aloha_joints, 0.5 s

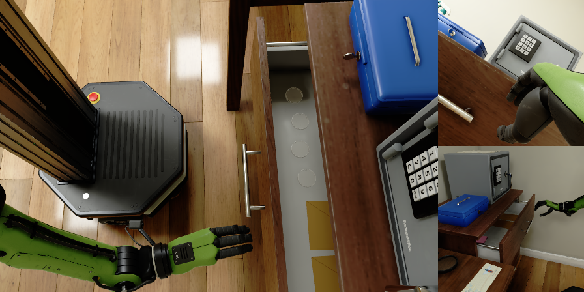R joints -19 33 63 47 31, 400 -380 723, 77 15 -62, 61 12 78, 43, tips 15 18 124, 21 76 125, 4 76 125, -12 77 122. Torso joints 702. Camera 371 -454 1503, 1 33 -95, 100 -4 -1
[-0.330, 0.567, 1.100, 0.823, 0.534, 0.45, 0.015, 0.018, 0.124, 0.021, 0.076, 0.125, 0.004, 0.076, 0.125, -0.012, 0.077, 0.122, 0.702]

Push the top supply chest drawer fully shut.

[-0.341, 0.581, 1.128, 0.808, 0.545, 0.46, 0.015, 0.018, 0.124, 0.021, 0.076, 0.125, 0.004, 0.076, 0.125, -0.012, 0.077, 0.122, 0.668]
